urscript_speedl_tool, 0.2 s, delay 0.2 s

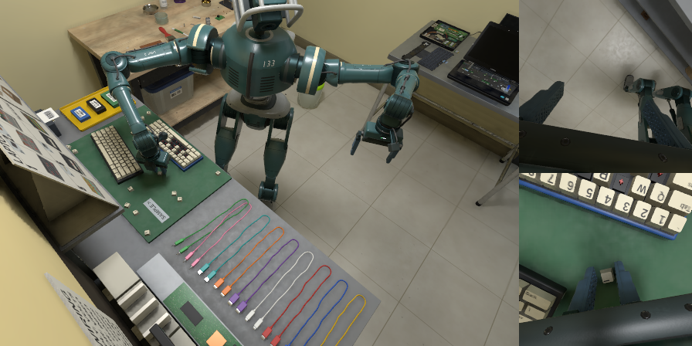R -322 996 744, 4 99 17, 98 -1 -18, 26. L 432 756 668, 0 100 0, -97 0 24, 110. Base. Camera 1825, 6 80 60, 100 -8 0

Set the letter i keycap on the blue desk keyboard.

speedl(in_tool([0.000, 0.000, 0.000, 0.00, 0.00, 0.00]), a=5) # right
rq_move(225) # right
speedl(in_tool([0.000, 0.000, 0.000, 0.00, 0.00, 0.00]), a=5) # left
rq_move(0) # left
set_base([0.000, 0.000, 0.00])
